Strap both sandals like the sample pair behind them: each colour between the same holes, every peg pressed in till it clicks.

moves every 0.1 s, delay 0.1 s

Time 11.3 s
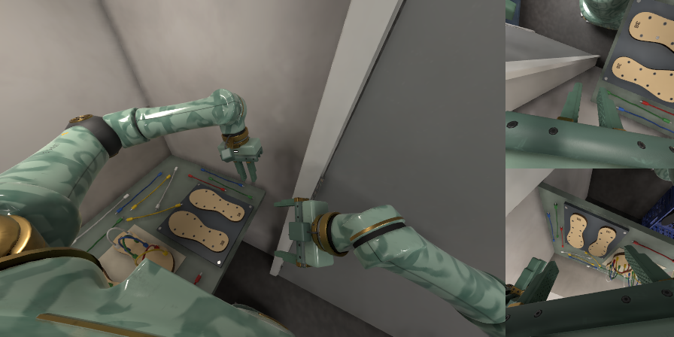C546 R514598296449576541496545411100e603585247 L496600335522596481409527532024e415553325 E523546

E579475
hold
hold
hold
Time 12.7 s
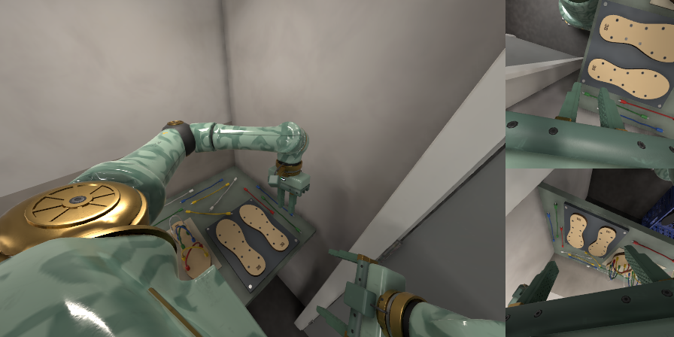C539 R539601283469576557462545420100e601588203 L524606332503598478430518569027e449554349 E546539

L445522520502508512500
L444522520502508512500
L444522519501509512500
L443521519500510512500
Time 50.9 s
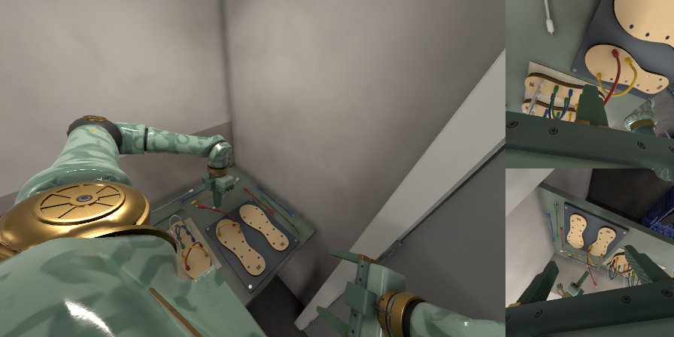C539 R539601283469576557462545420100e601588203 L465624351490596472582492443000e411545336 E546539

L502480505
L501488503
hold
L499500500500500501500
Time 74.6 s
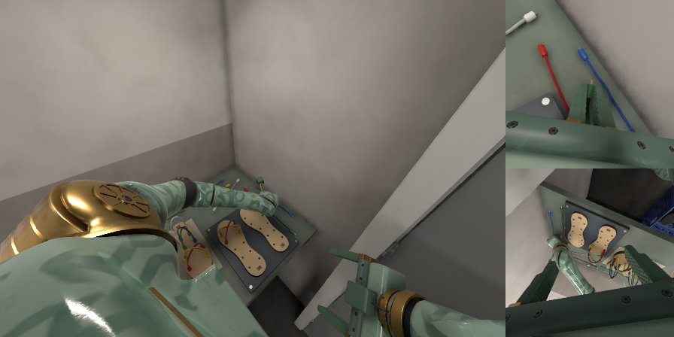C539 R539601284469576557462545419100e612566207 L511655389501567574600500498011e446588334 E546539

L503451488486497495500
L503457483480496493500e488475513
L502466479475495492500
L501475475472494492500
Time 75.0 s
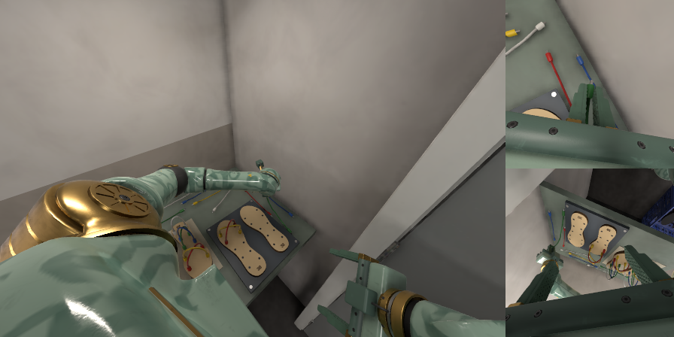C539 R539601284469576557462545420100e612566207 L512635385503580560600494503011e440579339 E546539

L499483471470494493500
L495490467468495496500
L490498462466498500500
L486505456465503504500
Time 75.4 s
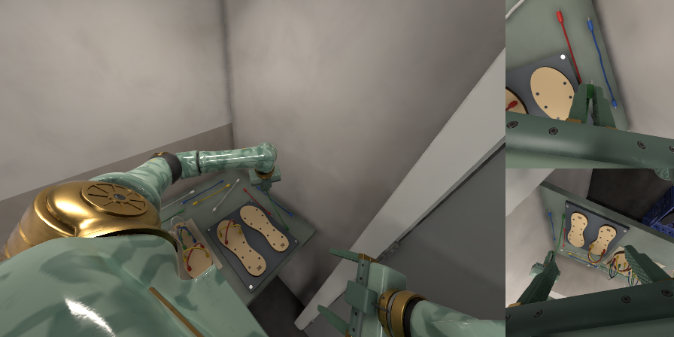C539 R539601284469576557462545420100e612566207 L511628373508597522598489516011e438572342 E546539

L481511453465511507500
L477516451465518509500
L474521450468524509500
L473523452471528507500
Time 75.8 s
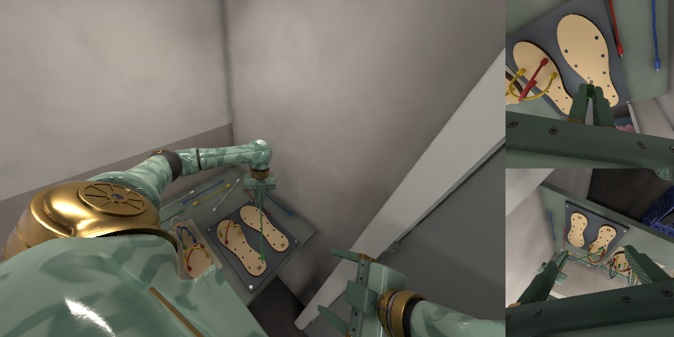C539 R539601284469576557462545420100e612566207 L503632353498596472600504505011e439572342 E546539

L473525458475530505500
L476524464479528503500
L483520474485522502500
L489516484491514501500
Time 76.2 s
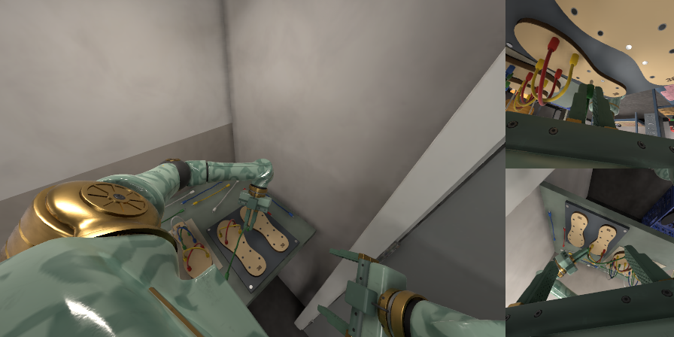C539 R539601284469576557462545420100e612566207 L494641337475581447594507466011e444578340 E546539

L495509493495507500500
hold
hold
hold
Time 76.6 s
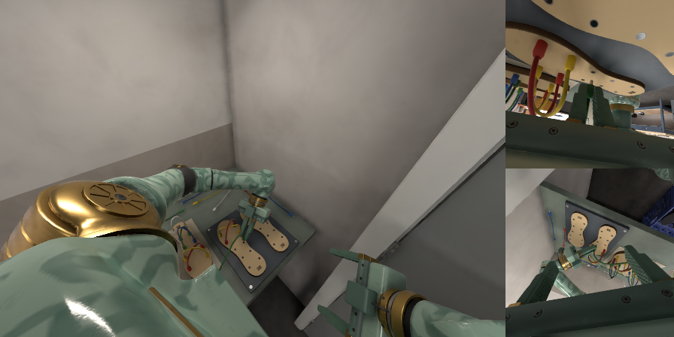C539 R539601284469576557462545420100e612566207 L490647331464573442586502449011e446582339 E546539

hold
hold
hold
L499505499
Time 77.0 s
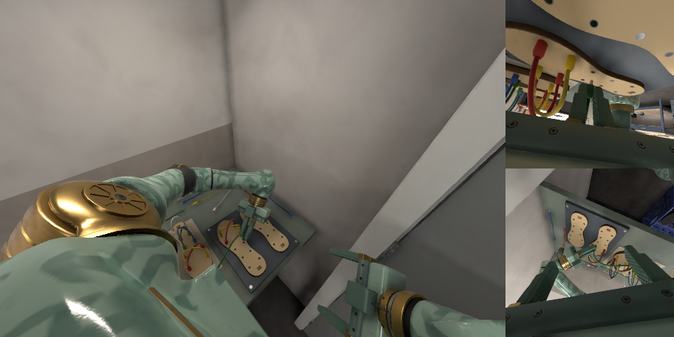C539 R539601284469576557462545420100e612566207 L490646331465573442586502450011e446582339 E546539

L499510499
L500510499
L500507500
L500505500
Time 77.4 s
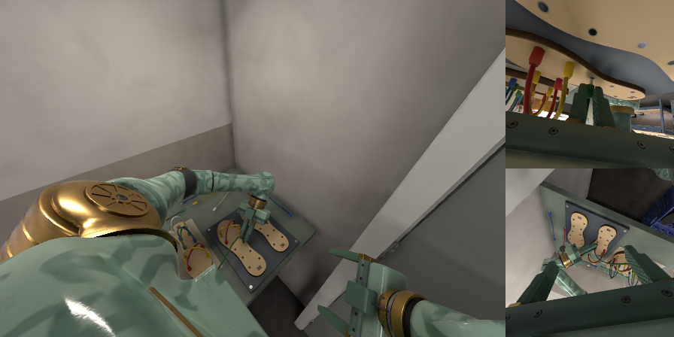C539 R539601284469576557462545420100e612566207 L490650331464573442586502450011e447583338 E546539

L500504500
hold
hold
hold
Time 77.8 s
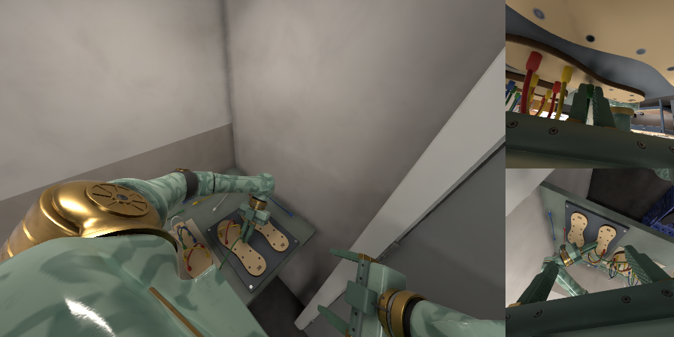C539 R539601284469576558462545420100e612566207 L490651332464573442586502450011e448584337 E546539

hold
L499505499
L499509499
L499511499
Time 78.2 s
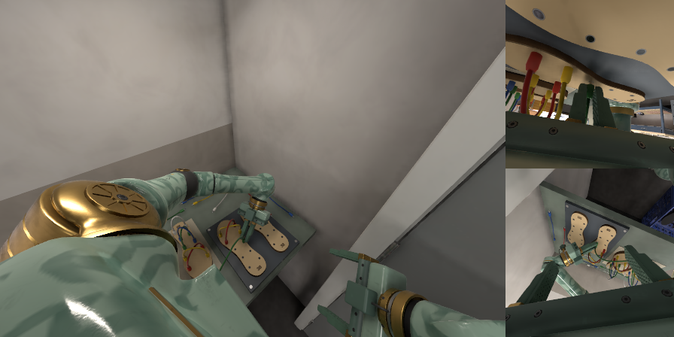C539 R539601284469576558462545420100e612566207 L490651332464573442586502450011e448584337 E546539

L499512499
L499510499
L499508499
hold
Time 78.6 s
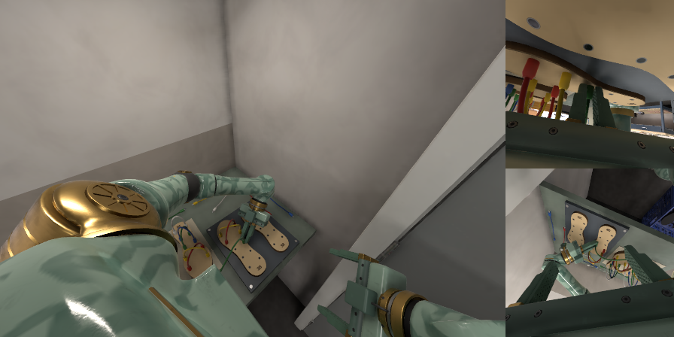C539 R539601284469576558462546420100e612566207 L490653332464572441586502449011e449585337 E546539

hold
hold
hold
hold
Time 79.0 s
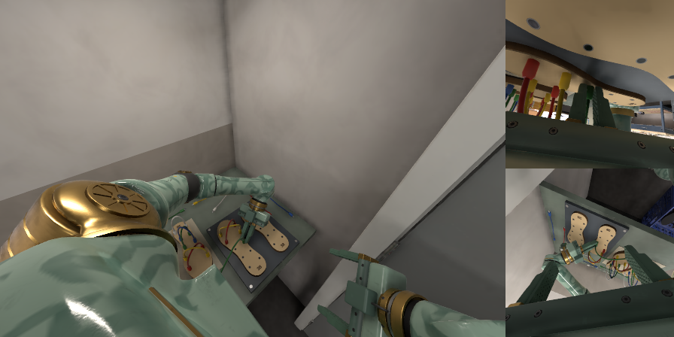C539 R539601284469576558462546420100e612566207 L490653332464572441586502449011e449585337 E546539

hold
hold
hold
hold
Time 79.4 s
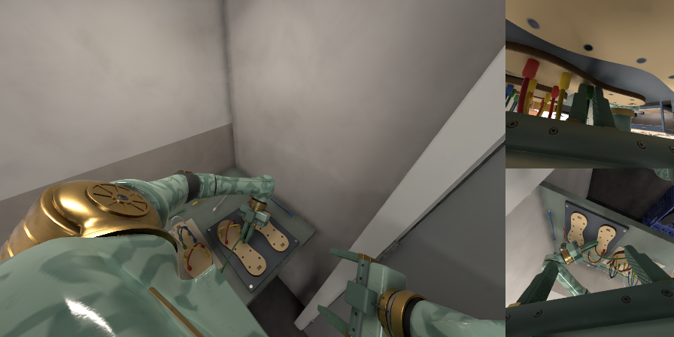C539 R539601284469576558462546420100e613566207 L490653332464572441586502449011e449585337 E546539

hold
hold
hold
hold
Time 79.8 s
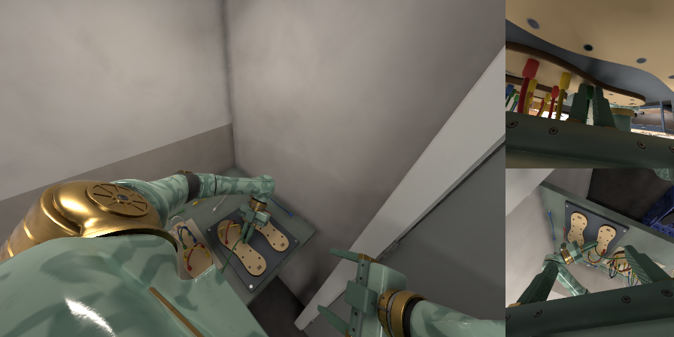C539 R539601284469576558462546420100e613566207 L490653332464572441586502449011e449585337 E546539

hold
hold
hold
hold
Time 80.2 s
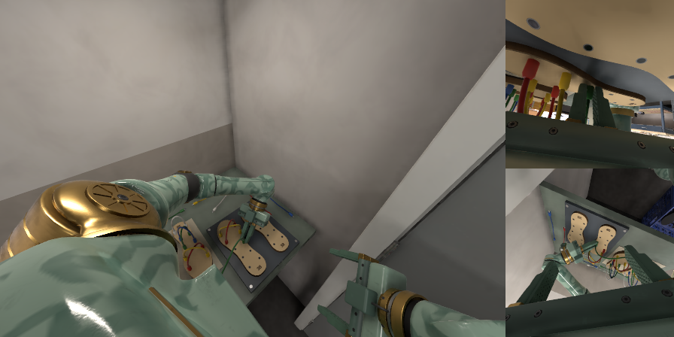C539 R539601284469576558462546420100e612566207 L490653332464573441586502449011e449585337 E546539

hold
hold
L499505499
L499503499502500499510
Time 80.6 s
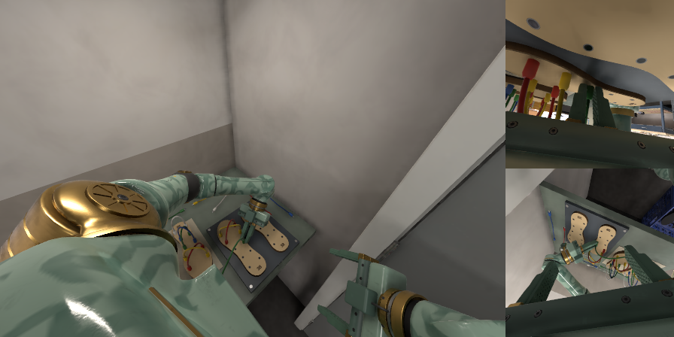C539 R539601284469576558462546420100e612566207 L490653332464573441586502449011e449585337 E546539

L499503499502500500508
hold
hold
L501501499
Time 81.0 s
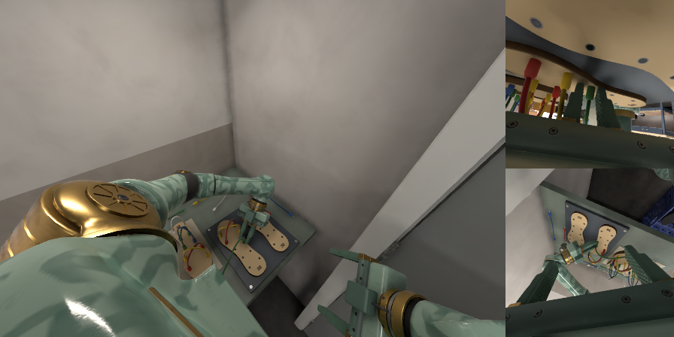C539 R539601284469576557462545420100e612566207 L489653332464573442586503449019e449585337 E546539

L505493506
L509482514
L513472520500500499500
L515468519500501498507
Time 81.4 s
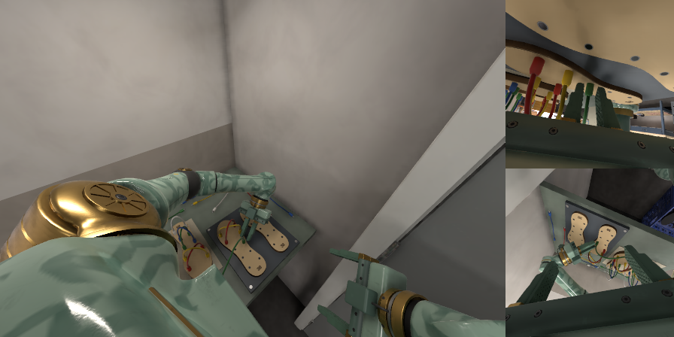C539 R539601284469576557462545420100e612566207 L491650334464573442586503449019e450583338 E546539

L516469500500507490500
L516472478501514480500
L512478467502522472500
L508484466504527468500e467512486
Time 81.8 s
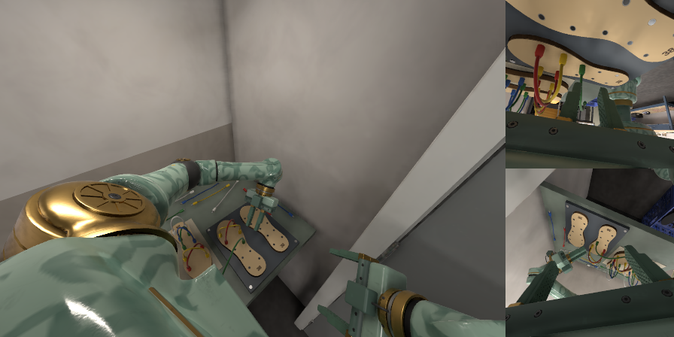C539 R539601284469576557462545419100e612566207 L498637334470579446580490441026e448578341 E546539

L505489467505530467500
L502491468505532469500
L499494469505536473500
L495497469505538478500
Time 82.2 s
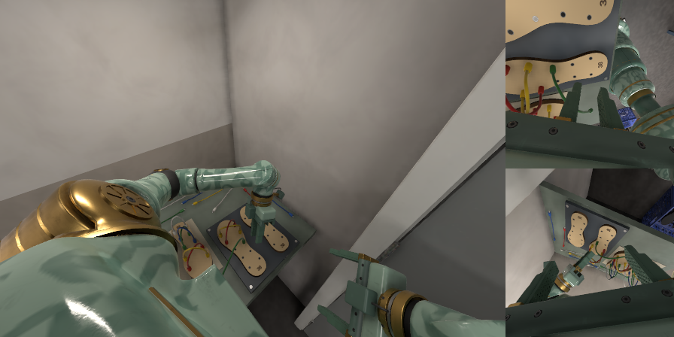C539 R539601284469576557462545420100e612566207 L501631320490592462535467412026e435583335 E546539

L490500468503541485500
L485503468500543493500
L481506471494543502500e512508500
L478509475489542509500e522507504
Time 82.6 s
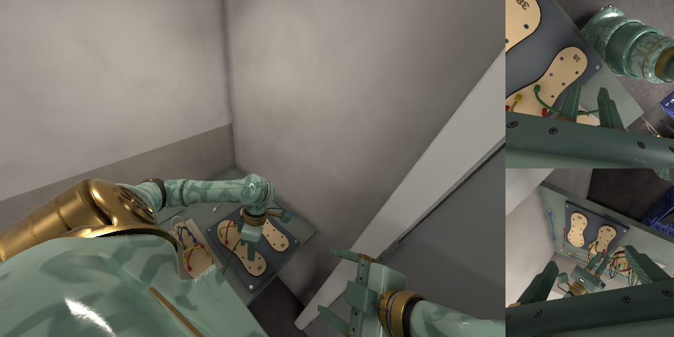C539 R539601284469576557462545420100e612566207 L497631307492595470471469409026e430587330 E546539

L476512478483539515500
L475513481480534518500
L479511486480526516500
L484510491482519513500
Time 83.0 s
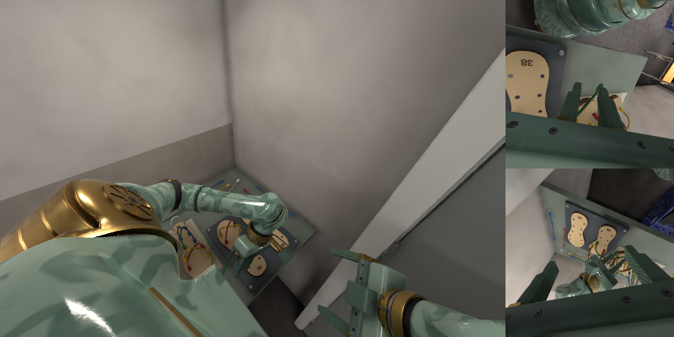C539 R539601284469576557462545420100e612566207 L487636297456582464437443448026e441589332 E546539

L486510494485513511500
L488509495488510509500e512500502
L493505497
L498501499498501501500
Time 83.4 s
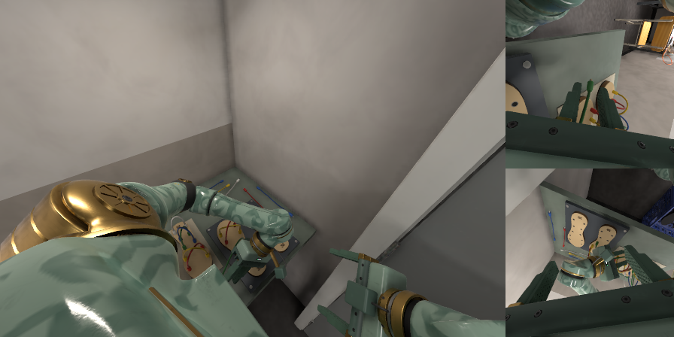C539 R539601284469576557462545420100e612566207 L480640294435563459440423478026e448590333 E546539

L500500500500500500500
L500500500
L499501500501500500500
L492506498504502500500
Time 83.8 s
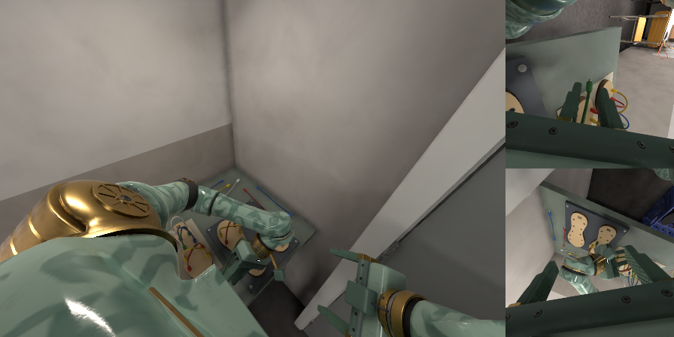C539 R539601284469576557462545420100e612566207 L480641294433562459440422480026e449590333 E546539

L486511496508504499500
L484512496507504499500
L486510498504502500500
L489508499
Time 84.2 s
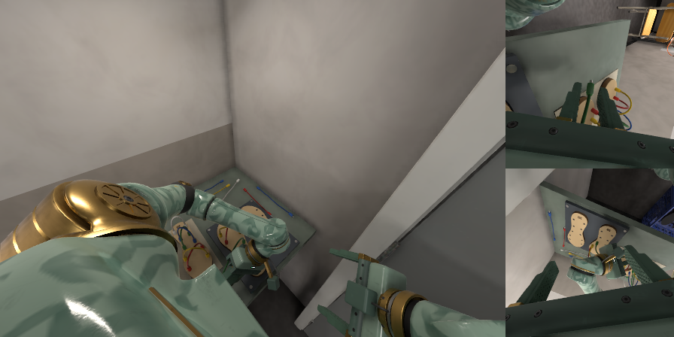C539 R539601284469576557462545420100e612566207 L476644293432565466439424477026e446592331 E546539

L493506499501500500500
L496503500
L499500500500500500474
hold
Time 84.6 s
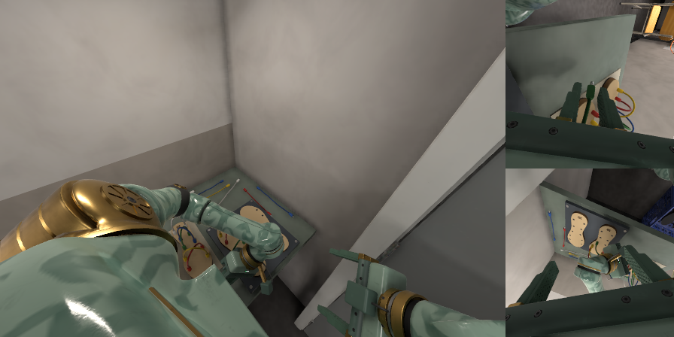C539 R539601284469576557462545420100e612566207 L472647293432566468439425476026e443593330 E546539

hold
hold
L501499500501499500500
L507493503507493500500
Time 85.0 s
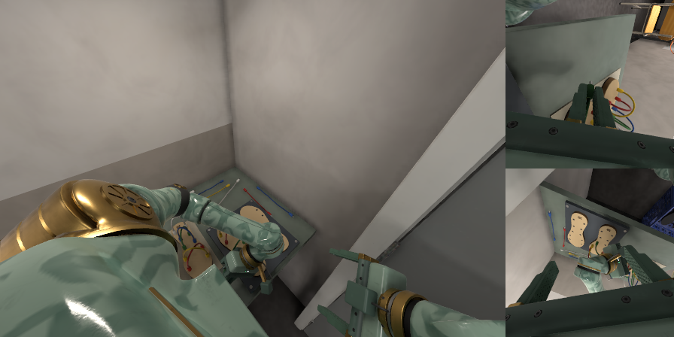C539 R539601284469576557462545420100e612566207 L472647293432566468439425476011e443592330 E546539

L513486507514487500500
L518486511520481501500
L520490514523477503500
L519494515523476504500e514485514
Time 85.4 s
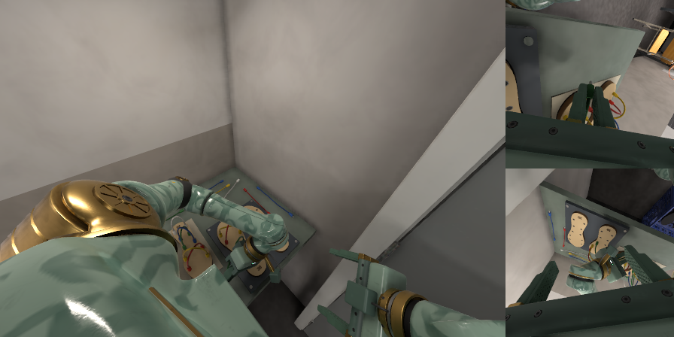C539 R539601284469576557462545420100e612566207 L477643296437571470446431452011e445589333 E546539

L518497517523476505500
L516498518523475505500
L514498519523475506500
L512499521523475506500
